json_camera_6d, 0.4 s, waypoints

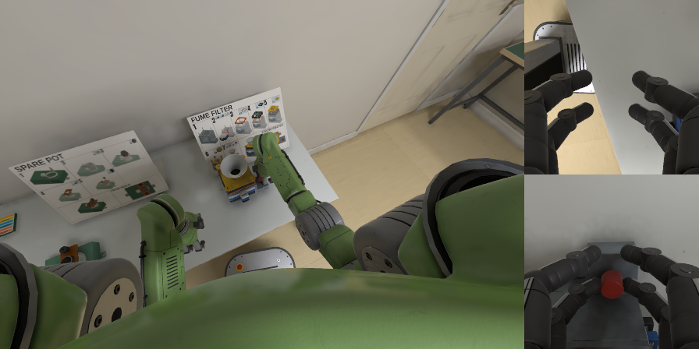R 11 15 878, -1 45 89, 42 81 -41, 17, tips 19 -17 147, 18 16 146, -18 17 147, -18 -17 147. L -220 204 651, 0 45 89, -18 -88 44, 37, tips 19 26 147, 18 -26 146, -18 -26 147, -18 26 147. Base. Camera 858, 0 -45 -89
{"right": {"position": [0.011, 0.015, 0.878], "rotation": [0.909, -0.369, 0.191, 0.416, 0.813, -0.407], "gripper": 0.017, "thumb": [0.019, -0.017, 0.147], "index": [0.018, 0.016, 0.146], "middle": [-0.018, 0.017, 0.147], "ring": [-0.018, -0.017, 0.147]}, "left": {"position": [-0.220, 0.204, 0.651], "rotation": [-0.983, 0.163, -0.079, -0.181, -0.878, 0.444], "gripper": 0.037, "thumb": [0.019, 0.026, 0.147], "index": [0.018, -0.026, 0.146], "middle": [-0.018, -0.026, 0.147], "ring": [-0.018, 0.026, 0.147]}, "base": [0.000, 0.000, 0.000]}

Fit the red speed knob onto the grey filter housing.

{"right": {"position": [0.011, 0.019, 0.885], "rotation": [0.910, -0.368, 0.189, 0.414, 0.815, -0.406], "gripper": 0.017, "thumb": [0.019, -0.017, 0.147], "index": [0.018, 0.017, 0.147], "middle": [-0.018, 0.008, 0.144], "ring": [-0.018, -0.008, 0.144]}, "left": {"position": [-0.220, 0.203, 0.652], "rotation": [-0.983, 0.162, -0.080, -0.181, -0.878, 0.444], "gripper": 0.036, "thumb": [0.019, 0.027, 0.146], "index": [0.018, -0.026, 0.146], "middle": [-0.018, -0.025, 0.146], "ring": [-0.018, 0.025, 0.147]}, "base": [0.000, 0.000, 0.000]}
